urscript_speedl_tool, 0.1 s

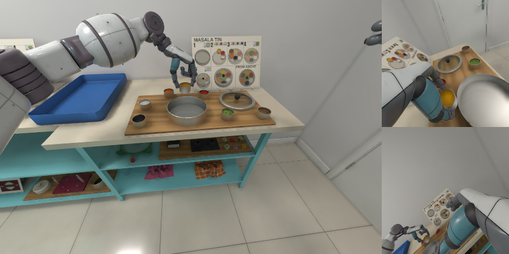R 330 33 258, -79 32 52, 54 -5 84, 119, tips 21 -14 152, 30 130 154, 6 130 155. L -27 270 633, 6 98 -18, -96 0 -27, 32, tips 21 -20 153, 22 -91 155, 9 -54 81. Camera 1246, 0 65 76, 100 0 0

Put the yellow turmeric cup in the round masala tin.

speedl(in_tool([0.000, -0.001, -0.001, 0.00, 0.00, 0.00]), a=5) # right
rq_move(0) # right
set_thumb([0.000, 0.000, 0.000]) # right
set_index([0.000, 0.000, 0.000]) # right
set_middle([0.000, 0.000, 0.000]) # right
speedl(in_tool([0.131, 0.027, 0.034, -0.05, 0.00, 0.21]), a=5) # left
rq_move(218) # left
set_thumb([0.000, 0.000, 0.000]) # left
set_index([0.002, 0.015, -0.003]) # left
set_middle([0.001, -0.001, -0.011]) # left
